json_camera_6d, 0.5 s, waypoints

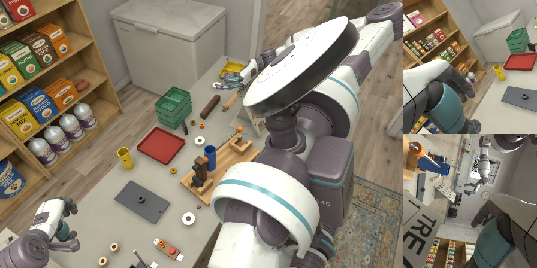R 93 -240 1224, -95 10 31, -19 58 -79, 59, tips 21 3 153, 21 112 155, 9 54 93. L -390 264 798, 1 47 88, 34 83 -45, 47, tips 21 -24 153, 33 -91 155, 9 -92 155. Base. Camera 1907, -6 -65 -76
{"right": {"position": [0.093, -0.240, 1.224], "rotation": [0.260, 0.810, 0.526, -0.194, 0.577, -0.793], "gripper": 0.059, "thumb": [0.021, 0.003, 0.153], "index": [0.021, 0.112, 0.155], "middle": [0.009, 0.054, 0.093]}, "left": {"position": [-0.390, 0.264, 0.798], "rotation": [0.941, -0.302, 0.152, 0.338, 0.828, -0.448], "gripper": 0.047, "thumb": [0.021, -0.024, 0.153], "index": [0.033, -0.091, 0.155], "middle": [0.009, -0.092, 0.155]}, "base": [0.000, 0.000, 0.000]}

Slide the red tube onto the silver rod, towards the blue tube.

{"right": {"position": [0.121, -0.251, 1.222], "rotation": [0.124, 0.459, 0.880, 0.123, 0.873, -0.473], "gripper": 0.059, "thumb": [0.021, 0.004, 0.153], "index": [0.021, 0.112, 0.155], "middle": [0.009, 0.054, 0.092]}, "left": {"position": [-0.391, 0.264, 0.798], "rotation": [0.941, -0.301, 0.152, 0.338, 0.828, -0.448], "gripper": 0.047, "thumb": [0.021, -0.024, 0.153], "index": [0.034, -0.090, 0.155], "middle": [0.009, -0.092, 0.155]}, "base": [0.000, 0.000, -0.001]}
